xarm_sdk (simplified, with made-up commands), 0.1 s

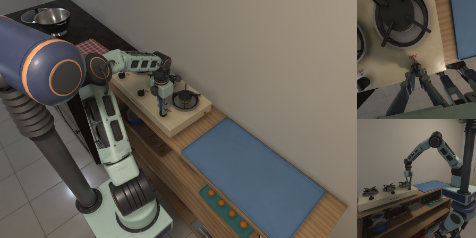R 406 338 116, -1 0 -100, -1 -100 0, 11. Base. Camera -69 -316 980, 43 49 -76, 76 -66 1
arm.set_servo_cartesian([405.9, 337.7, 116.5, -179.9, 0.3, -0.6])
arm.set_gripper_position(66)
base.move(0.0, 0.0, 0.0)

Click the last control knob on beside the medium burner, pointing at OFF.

arm.set_servo_cartesian([405.9, 337.7, 118.5, -179.9, 0.3, -0.6])
arm.set_gripper_position(147)
base.move(0.0, 0.2, 0.0)
